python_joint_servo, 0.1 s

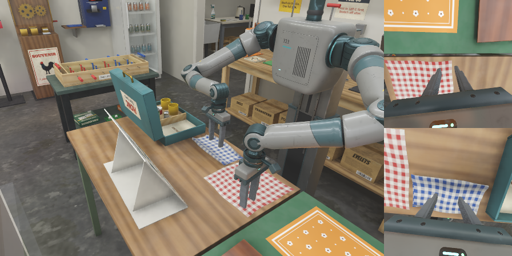R joints 53 33 -78 122 -121 98 83, 444 -115 846, -1 0 -100, 1 -100 0, 66. L joints 79 45 -103 98 -100 72 -23, 594 275 857, -2 0 -100, 98 19 -2, 42. Torso joints 783. Base. Camera 1138 751 1526, -47 -74 -48, -85 53 2
right.servo_j([0.932, 0.577, -1.368, 2.130, -2.105, 1.704, 1.456])
right.gripper.move(0.066)
left.servo_j([1.387, 0.781, -1.791, 1.712, -1.748, 1.256, -0.407])
left.gripper.move(0.042)
torso.move(0.783)
base.move(0.000, 0.000, 0.000)

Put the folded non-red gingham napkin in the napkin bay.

right.servo_j([0.885, 0.576, -1.398, 2.098, -2.181, 1.660, 1.445])
